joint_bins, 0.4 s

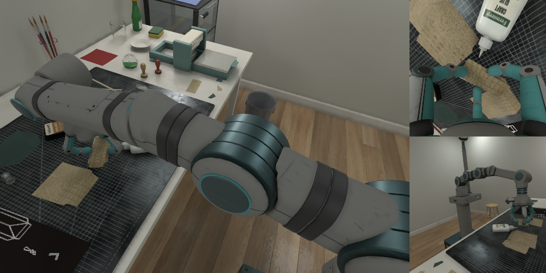R joints 6 75 0 31 -9 69 -121, 809 -197 797, 8 -15 -99, -45 88 -17, 52, tips 0 -35 165, 32 17 165, -32 18 166. Camera 370 151 1373, 21 -67 -72, -92 -38 8

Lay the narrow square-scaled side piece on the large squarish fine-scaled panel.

125 127 128 129 127 127 123 72 128 127 127 130 129 128 127 129 128
